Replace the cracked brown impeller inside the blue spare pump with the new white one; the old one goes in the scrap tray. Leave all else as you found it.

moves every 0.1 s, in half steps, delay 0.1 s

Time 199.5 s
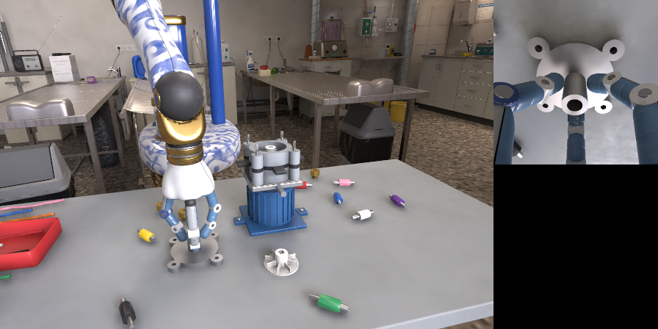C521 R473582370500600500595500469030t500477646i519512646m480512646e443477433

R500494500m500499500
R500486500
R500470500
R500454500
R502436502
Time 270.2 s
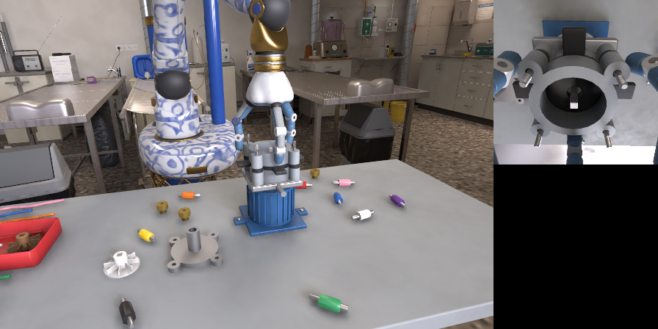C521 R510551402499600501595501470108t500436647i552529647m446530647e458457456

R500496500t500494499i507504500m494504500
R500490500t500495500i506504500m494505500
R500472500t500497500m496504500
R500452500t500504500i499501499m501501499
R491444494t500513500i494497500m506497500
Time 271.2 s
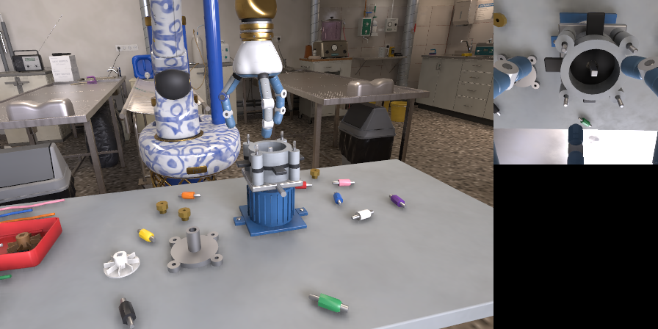C521 R501537397500600500595500470091t500446647i545526647m453527647e453455459

R451502471t500506500i490494500m510494500
R449502471t500508500i490494500m510494500
R451502471t500510500i490494500m511494500
R451502471t500512500i489494500m511494500
R449504471t500512500i489494500m511494500
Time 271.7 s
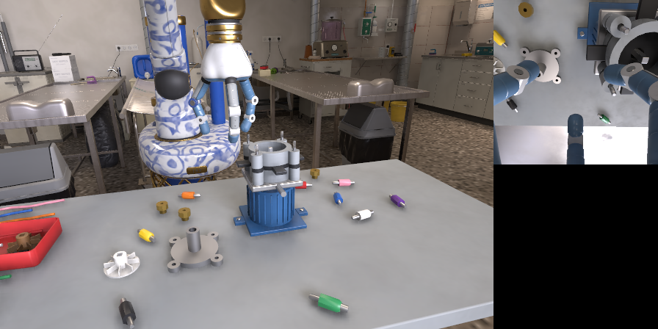C521 R488538389500600501595500470061t500456647i531517647m468518647e448455457

R450506473t500512500i491495500m511494500e476506489
R450512473t500512500i495497500m505497500
R451516471t500509500i499499500
R453520472498500500500t500508497i489493495m511494495
R454524474t500502500i498499500m502499500
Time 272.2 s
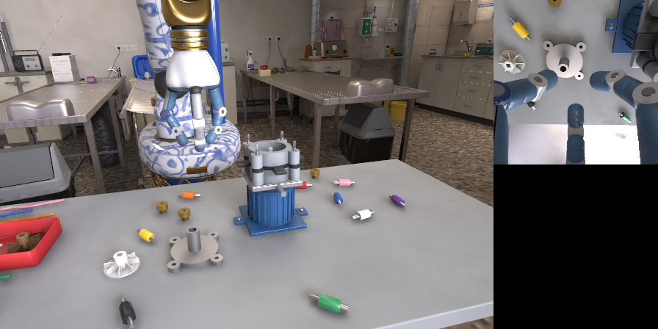C521 R474541381500600500595500470034t500474647i521512647m478512647e443458453

R458528477t500504499i495497498m505497498
R460532477500502500500t500512495i487493493m513493493
R460536477t500501501i503502501m498501501
R462536478
R464538478
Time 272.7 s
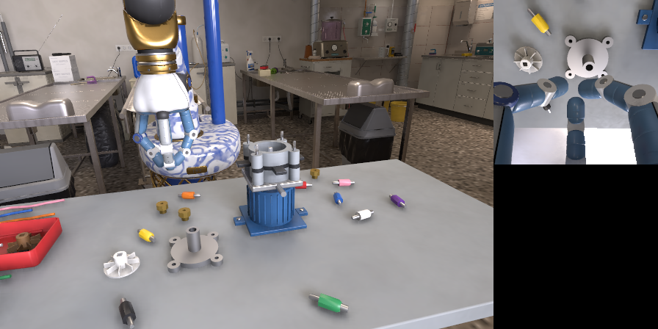C521 R464549375500600500595500469010t500483643i510506642m490506642e440461449

R466538478
R463538480
R461538480
R463538480
R464538478
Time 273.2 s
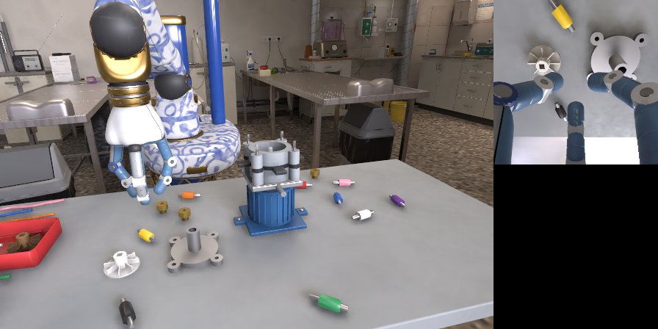C521 R453559369500600500595500469028t500478647i519511646m481511646e436466443

R464538478
R463538480
R467536481
R471530484
R480520490
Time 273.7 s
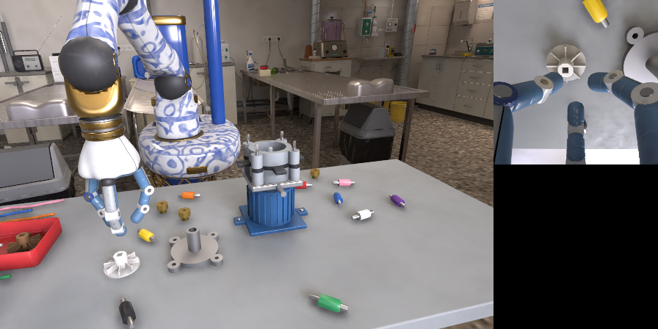C521 R443571363500600500595500469028t500478647i519511646m481511646e431475436

hold
hold
hold
hold
R500522500
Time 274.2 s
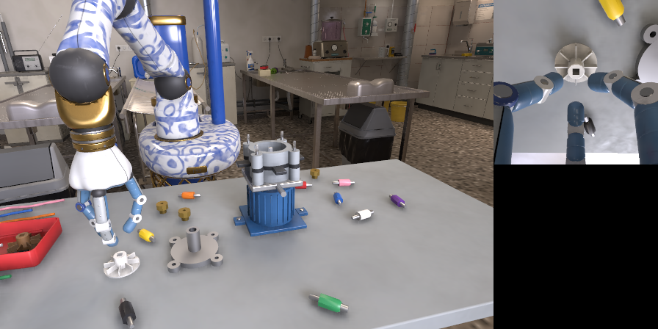C521 R441573362500600500595500469028t500478647i519511646m481511646e430475435

R500544500
R500552500
R500542500t500503500i498499501m502499501
R500528500t500506500i497498501m504498501
R500514500i496498500m504497500
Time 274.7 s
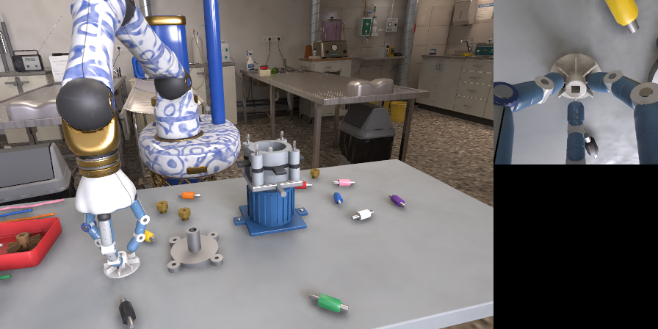C521 R441583362500600500595500469027t500479647i519511647m482511647e430479432

Rt500506500i495497500m506497500
Rt500506500i495497500m506497500
R500500500t500502499i497498499m503498499
Rt500506496i492495495m508495495
R502496500t500510494i487493492m513492491
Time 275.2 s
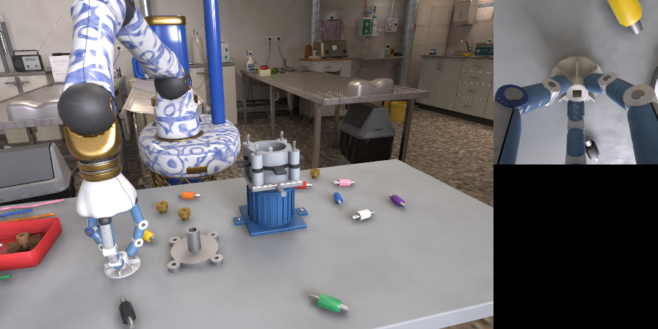C521 R441584362500600500595500469018t500484647i515509647m486508647e430480432

R502472500t500511494i486492491m514492491
R507442504i486493492
R526424514i487493493
R546414526
R560412533
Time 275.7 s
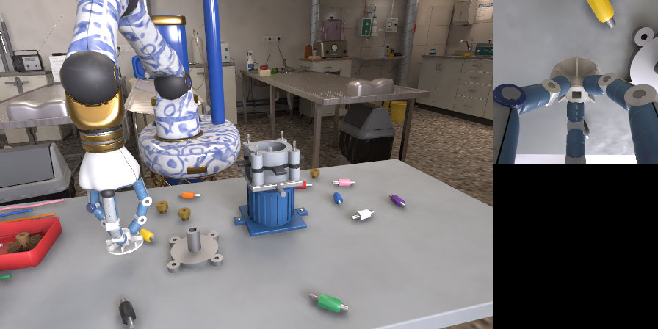C521 R447569365500600500595500469016t500485646i515508646m486508646e433471438

R570410537
R572412538
R574412538
R577416541
R583422544
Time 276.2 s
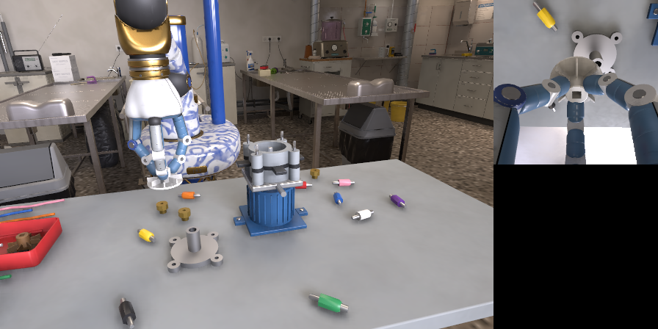C521 R464547374500600499595500469016t500485646i515508646m486508646e440462448

R590440548
R600458552
R605476555
R603488556
R599494554
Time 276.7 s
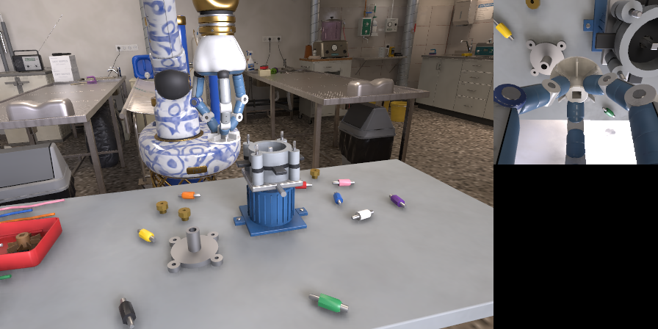C521 R494535390500600500595500469016t500485646i515508646m486508646e451455457

R592496548
R570508537
R546522524
R522532511
R507534504
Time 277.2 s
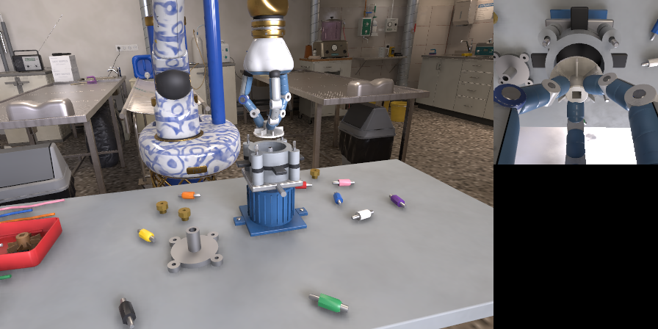C521 R510537399500600500595500469016t500485646i515508646m486508646e457456458

R500520500e493504492
R498506500
hold
hold
hold
R498502502498502500500
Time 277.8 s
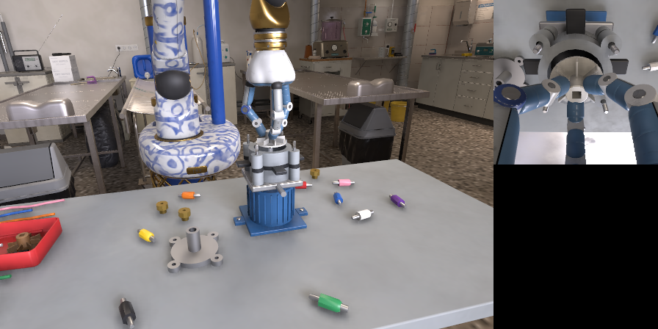C521 R510541399500600500595500469016t500485646i515508646m486508646e457457456

R498506502496502501500
R500510502498500502500
R500510500
R500510500
R500510500
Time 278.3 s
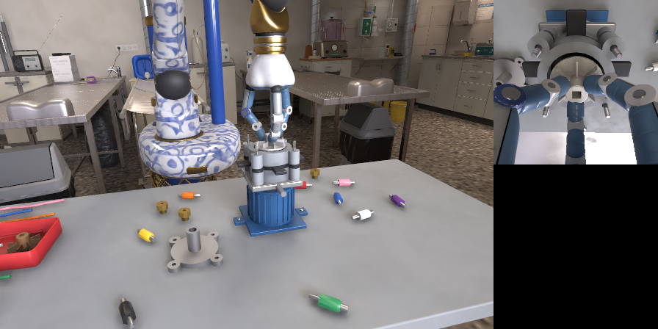C521 R510543399499600499595500469016t500485646i515508646m486508646e457457457

R500512500
R500512500
R500510500
R500510500
R500510500
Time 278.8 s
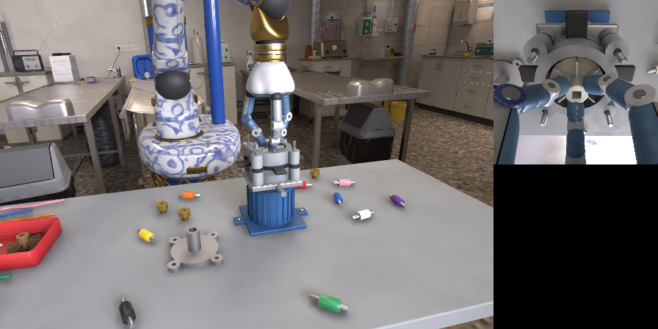C521 R510547399499600499595500469016t500485646i515508646m486508646e458458456

R500510500
R500510502
R500510502
R500508500
hold
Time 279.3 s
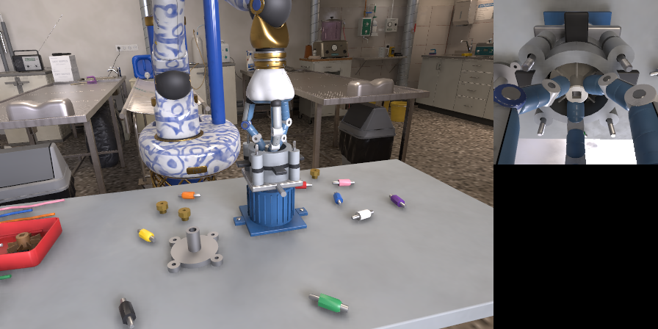C521 R510550399499600499595500469016t500485646i514508646m486508646e458458455

R500502500
hold
hold
R500500500
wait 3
Rt500506497i492495495m509495495
Rt500502499i498499499m502499499
Rt500499500i501500500m499500500
Rt500499500i501501500m499501500
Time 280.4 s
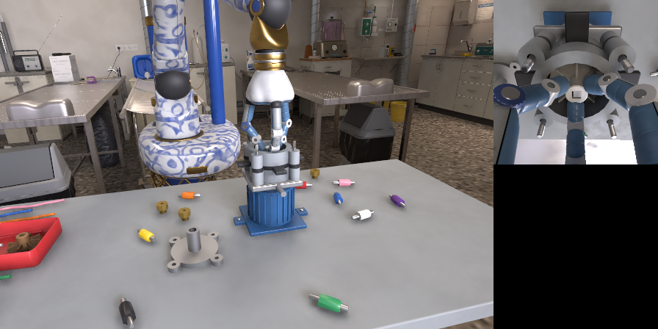C521 R510550399500600499595500469018t500484646i515509646m485508647e458458455

Rt500498500i502501500m498501500
Rt500498500i502501500m498501500
Ri503501500m497501500
Ri503502500
R500500500i503502501
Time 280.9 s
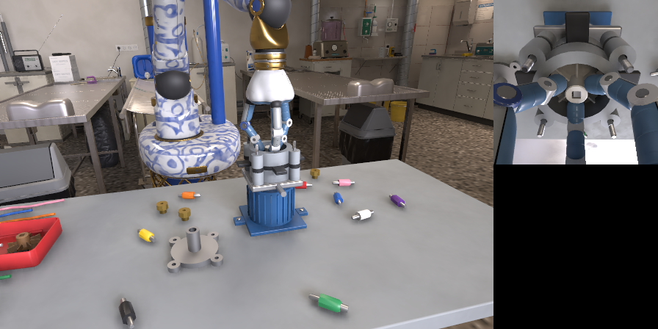C521 R510550399500600499595500469021t500481646i516509645m485509646e458458455

R500496500i504502501m497502501
R500484500m496502501
R500460500
R491444492t500496500i503502501m496502500
R463450472t500495500
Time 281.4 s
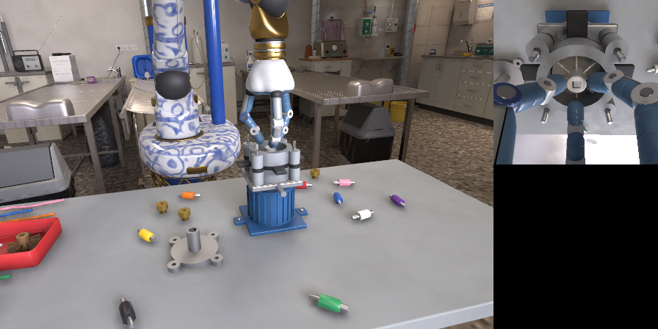C521 R510544399500600498595500469026t500481646i519511646m481511647e457457456

R435466450
R414484435502500500500
R405502427t500499500
R402516424502500500500
R409536430
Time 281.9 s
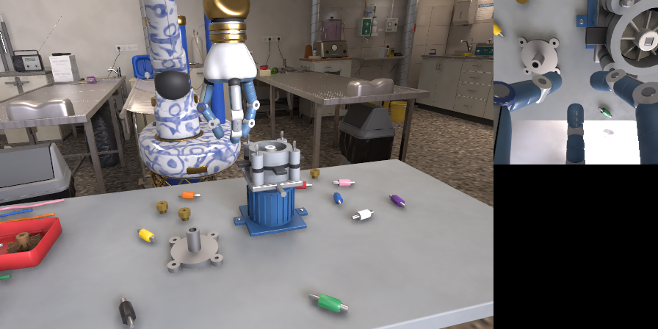C521 R486539381500600500595500469033t500476646i521512647m479512646e449459451

R428570446500500500500
R447598460
R467608475
R481600486498500500500
R491576494
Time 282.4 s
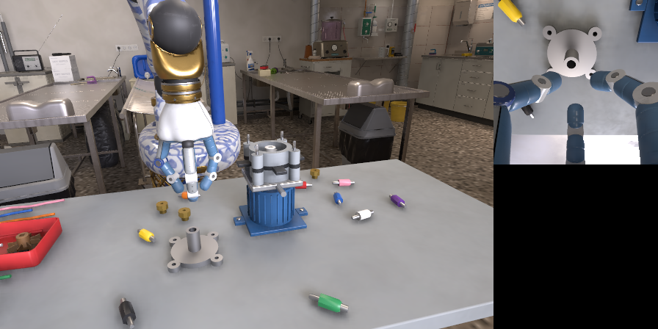C521 R473563371500600501595500469033t500476646i521512647m479512646e444469440

R495548497
R498524498
R500506500
hold
hold
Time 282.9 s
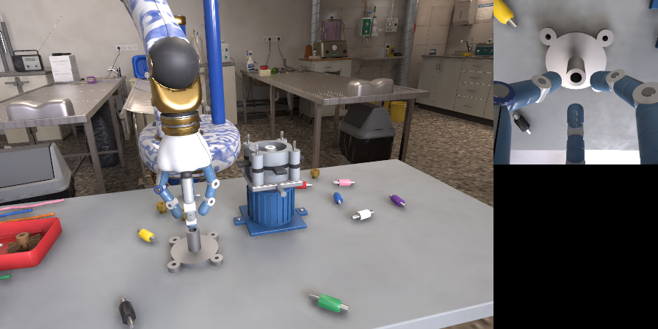C521 R472570370500600500595500469033t500476646i521512647m479512646e444471438

R500522500
R500546500
R502550500
R502542500t500502500i497498500m502499500
R500528500t500505500i495497500m504498500
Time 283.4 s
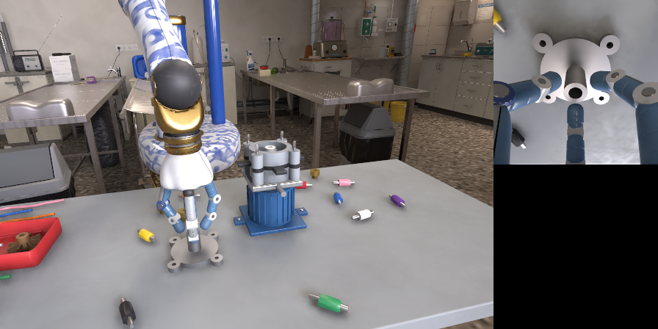C521 R473580371500600500595500469032t500476646i521512647m479512646e445475434

R498514500
R498506500t500505500i495497499m504498500
R500502500t500505500i495497499m504498500
Rt500505500i495497500m504498500
Rt500501500i499500500m501500500
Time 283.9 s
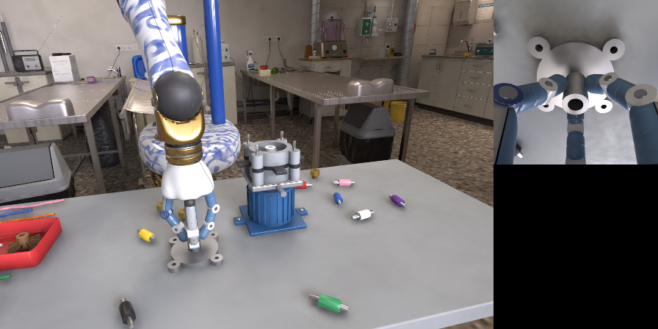C521 R472582370500600500595500469020t500482647i515509647m483509647e445476434

Rt500508496i490494495m510494495
Rt500516492i480488487m520489488
R500494500t500521488i474485481m526485482
R500468500
R500438500m524486483
R503410505i476485483
R509390508
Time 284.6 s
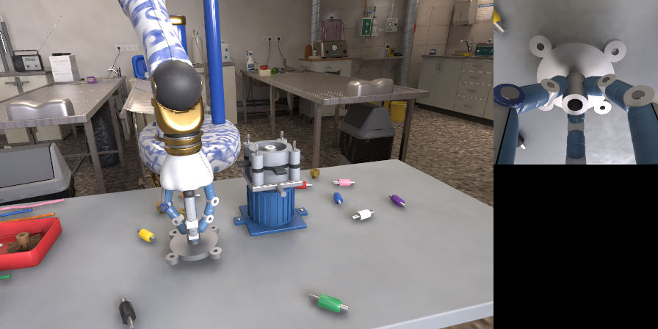C521 R472576370500600500595500469017t500484646i513509646m485509646e445473436

R514378509500498500500
R516374512
R521378517
R532386523
R557410541502498500500
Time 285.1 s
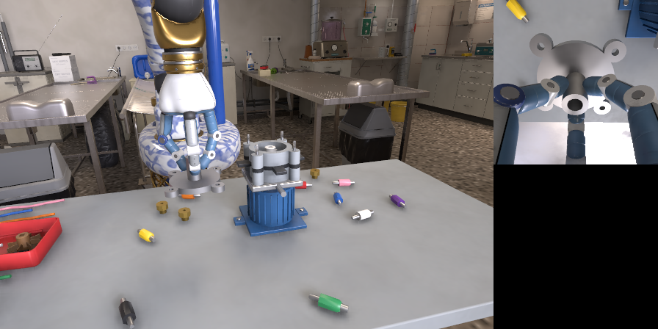C521 R477542374500600499595500469017t500484646i513509646m486509646e446461449

R577440559i477484483m523485484e520478533
R591468570
R593486573500498500500
R590496568
R579500562
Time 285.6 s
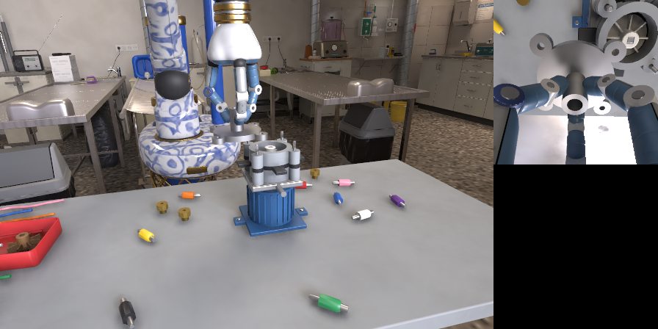C521 R499531391500600500596500471017t500484646i513509646m486509646e454456457

R556508544
R532514525
R512510509
hold
hold
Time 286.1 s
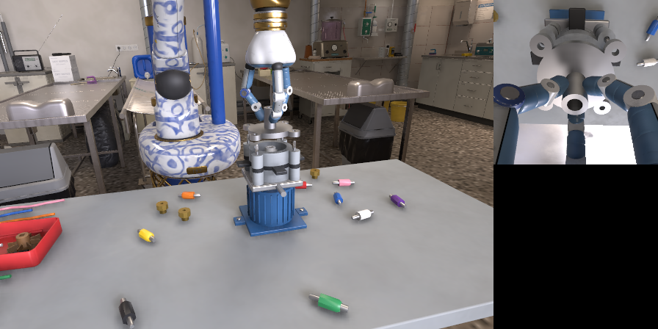C521 R510534399500600500596500471016t500484646i513509646m486509646e457456458

Ri478483483
hold
R500498502500494502500
R502502502500490502500
R502506502500494502500
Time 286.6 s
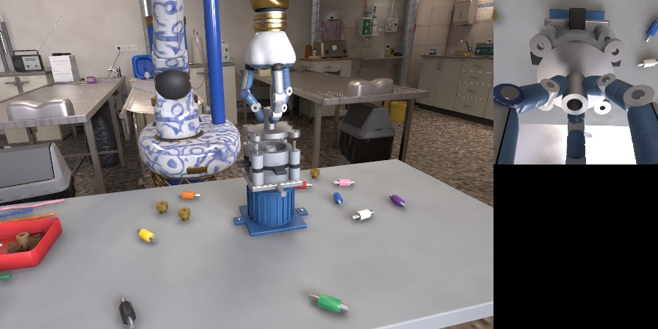C521 R510534399499600500597501474017t500484646i513508646m486509646e457456458

R500508500
R500506500
R500506500
R500506502
R498508502
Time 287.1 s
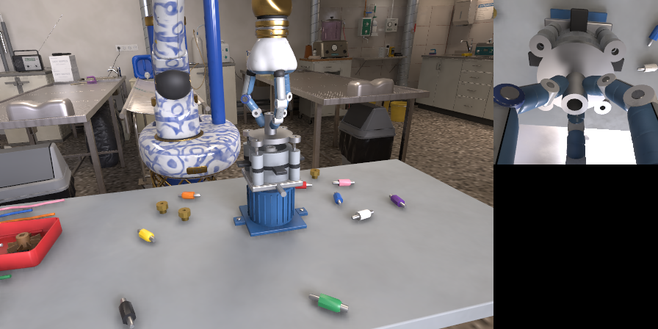C521 R511537399499600500597501475017t500484646i513508646m486509646e457456457

R498508500m522484484
R500508500
R500506500
R500506502
R500506502
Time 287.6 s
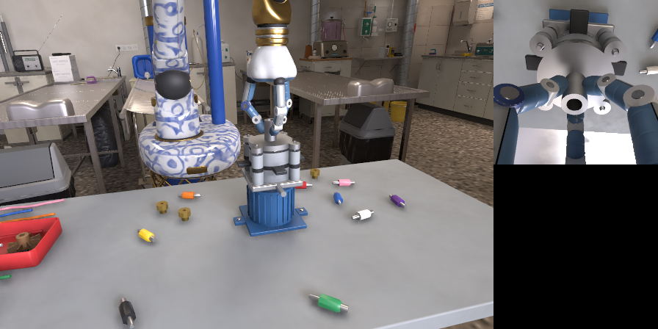C521 R510540399499600500597501475017t500483646i513508646m485508646e457457457

R500502500
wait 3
R498502500t500515492i484487489m516489490
Rt500504498i495496498m505497498
Rt500499500i501500500m499500500
Rt500499500i501501500m499501500
Rt500498500i501501500m499501500
Ri501500500m499501500
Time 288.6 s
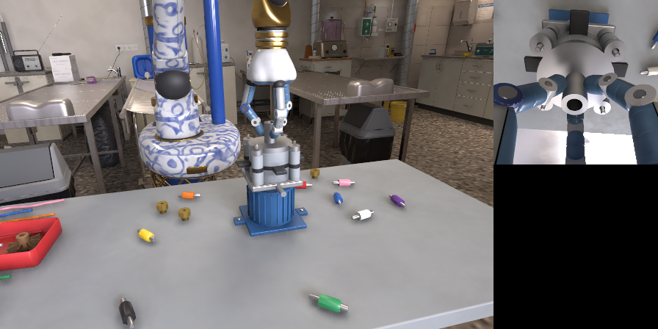C521 R510541399499600500597501475021t500482646i515509646m484509646e457457457

hold
Ri501500499
R500498500t500498500i502501499m498501500
R500494500i503501499
R500486500t500498500i502501500
R500468500t500498500i502501501
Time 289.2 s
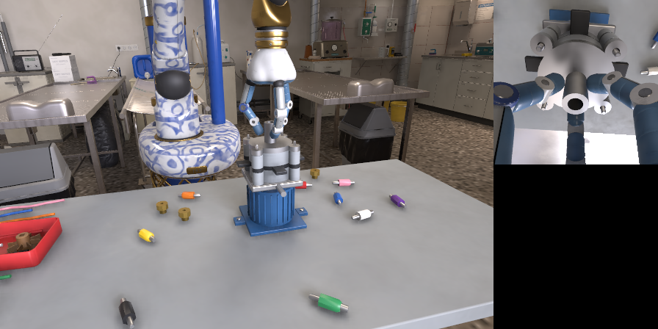C521 R510540399499600500597501475026t500479646i518510645m481511646e457457457

R493454503t500497500i503501501m498501500
R466454507500498500500t500498500i502501501
R436462511i502501500
R409480514502498498500i501501500
R394496517502498498500
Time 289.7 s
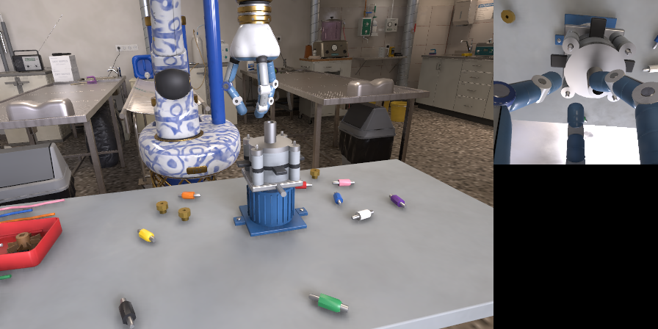C521 R498530401499600500597500477032t500476646i521512646m480512646e451451466

R388504517502496500500
R390514520
R392534518500498500500
R403554516500496500500
R422574512
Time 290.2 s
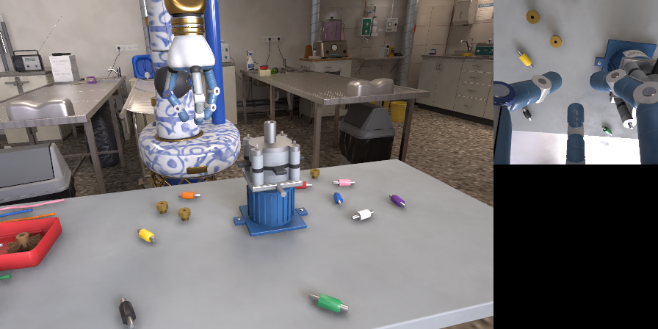C521 R468538406501600499598499480032t500476646i521512646m479512646e444446479

R437590509502498502500
R445598509
R449598510500496500500
R453592509
R460580508
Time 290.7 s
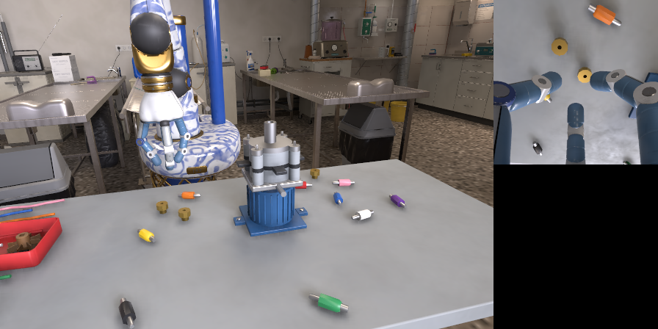C521 R453563408501600501598500482032t500476646i521512646m479512646e439449470

R468562506498498502500
R479540504
R491518502
R500504502500500500500
hold
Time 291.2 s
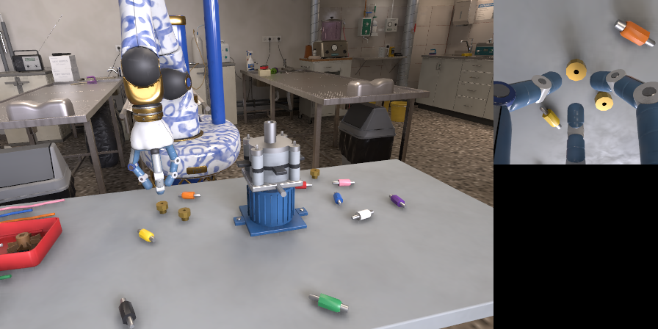C521 R448573409500600500599500483032t500476646i521512646m479512646e437451465

hold
R500522500
R500544500
R500548498
R500542500t500502500i498499500m502499500
R500528500t500505500i496498500m504498500
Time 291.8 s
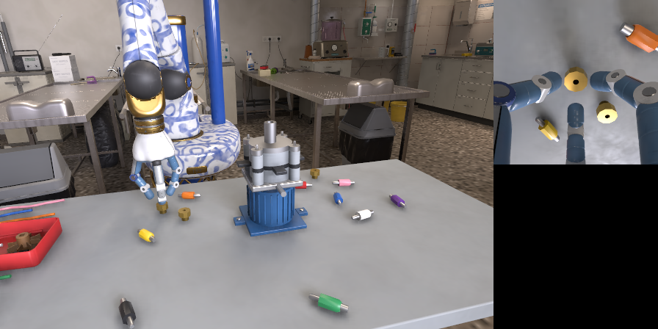C521 R448582409500600500599500483032t500476646i521512646m479512646e437455457

R500514500
R500506502t500505500i496498500m504498500
Rt500505500i496497500m504498500
R500500500t500499500i496497500m499500500
Rt500504498i495497497m506497497
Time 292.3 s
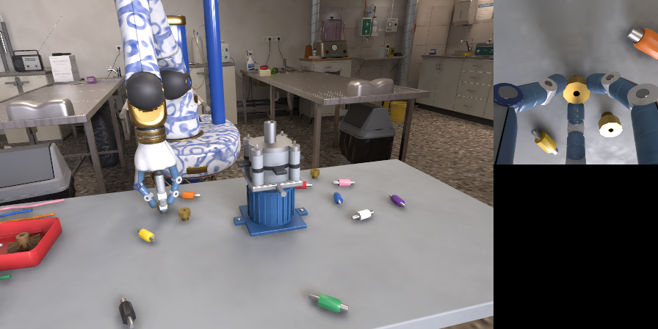C521 R448585409500600500599500483023t500481647i517510647m483510647e437456456

R500496500t500509495i489493493m512493493
R502472498
R506442499m511494495
R519416498
R533402497t500510496i488493494m512494495
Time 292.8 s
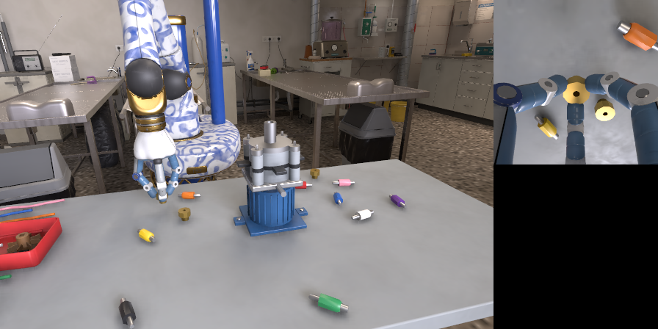C521 R449576409500600500599500483021t500482646i516509646m484509646e437453461

R544394495t500511495i486492493m513493493
R548392496502498500500t500512495i485491492m515492492
R548392496
R550392494
R561396492
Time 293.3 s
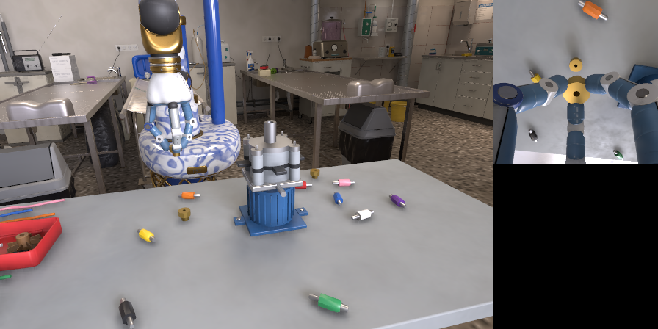C521 R461547408499600500599500484020t500483646i516509646m484509646e442447477

R573408493500498498500
R590434492
R606458490502498500500
R611482489
R600498490500498498500
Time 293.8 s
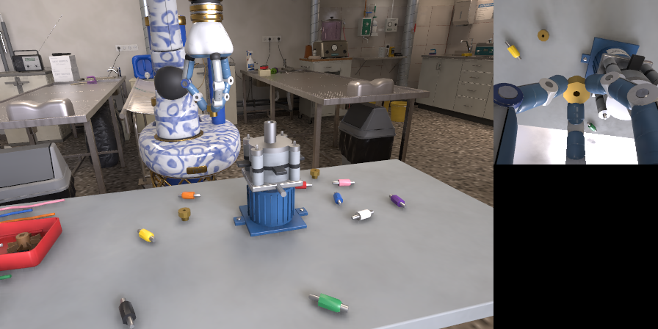C521 R488528406499600500599501486020t500483646i516509646m484509646e448448474

R575512495e515516458
R547526498e509514467
R523532497t500510496i487493494m512493494
R506532499t500508496i488494494m511494495
R500520500t500510495i487493493m512493494
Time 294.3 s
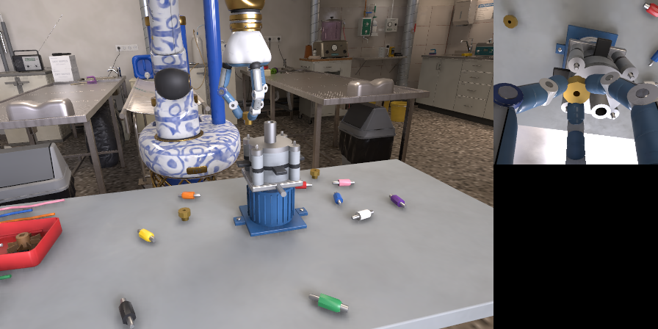C521 R500534405500600500599500486020t500482646i516510646m484509646e450451466

R498506500t500511495i485491492m514492493
Rt500510495i487492493m513493493
Rt500508497i489494495m510495495
R500500502
R499502504
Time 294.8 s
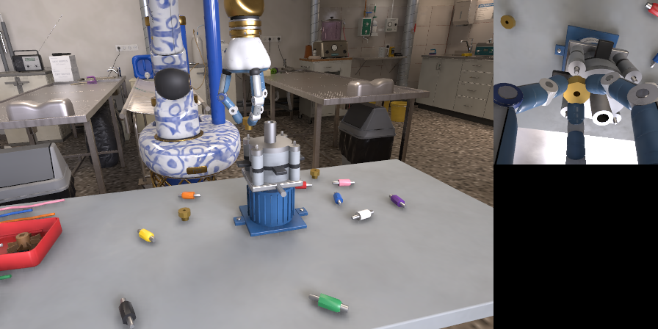C521 R500536405500600500599500486021t500482646i516510646m484509646e450451466

R497504504
R497506504
R499508504
R500510502
R500510502
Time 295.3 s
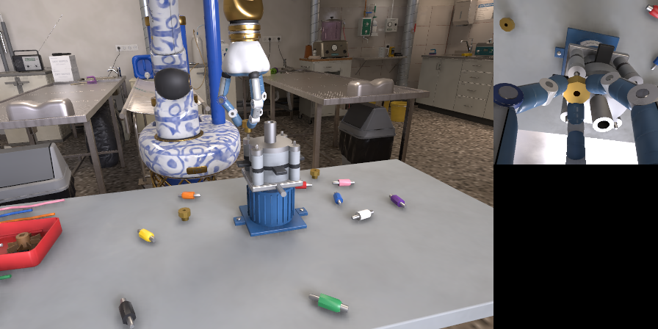C521 R499538406500600500599500486021t500482646i516510646m484509646e450451466

R500510500
R500510500
R500510500
R500506500
Rt500509496i488493494m511494495
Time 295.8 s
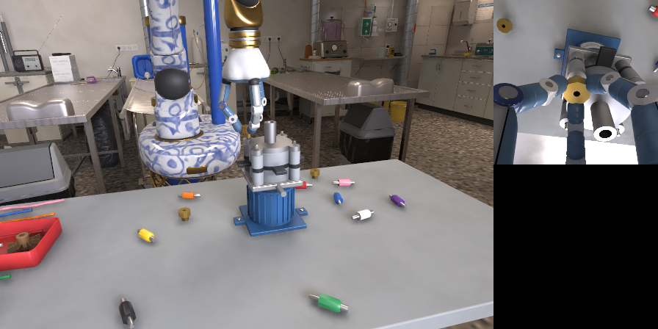C521 R499540406500600500599500486020t500482646i516510646m484509646e450451466

Rt500510495i486492493m512493494
Rt500511495i485491492m514493493
R500502500500506500500t500512494i484491491m515492492
R500502500500544500500
R500502500500590502500
R500502500500614502500
R500502500500614500500t500509496i487493494m511493495
